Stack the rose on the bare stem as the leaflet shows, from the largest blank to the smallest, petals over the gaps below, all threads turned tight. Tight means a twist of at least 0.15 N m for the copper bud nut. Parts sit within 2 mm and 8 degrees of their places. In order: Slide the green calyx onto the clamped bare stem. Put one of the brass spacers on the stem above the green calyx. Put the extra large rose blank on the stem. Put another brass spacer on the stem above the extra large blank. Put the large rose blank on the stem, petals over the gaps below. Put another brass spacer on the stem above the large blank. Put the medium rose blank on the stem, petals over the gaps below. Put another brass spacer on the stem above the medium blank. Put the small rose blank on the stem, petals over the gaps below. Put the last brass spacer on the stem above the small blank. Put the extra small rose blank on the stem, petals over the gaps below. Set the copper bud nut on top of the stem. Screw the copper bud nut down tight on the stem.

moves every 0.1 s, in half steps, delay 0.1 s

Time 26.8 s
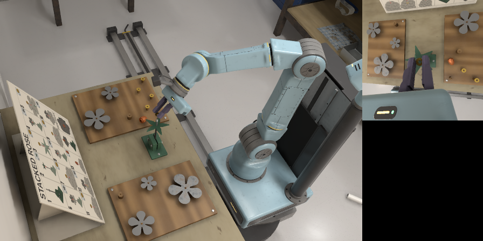C551 R515749453441570460443499582014e624695473

hold
hold
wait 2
R501500503
R501504503
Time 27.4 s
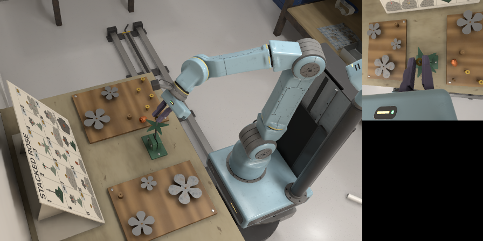C551 R515750451440570460444499583014e624695472

R502506501
hold
hold
hold
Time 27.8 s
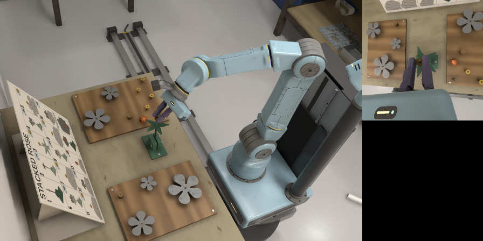C551 R515751451440570460444499583014e624695472

R500504500
R500510500
R500518500
R500522500
R500524500
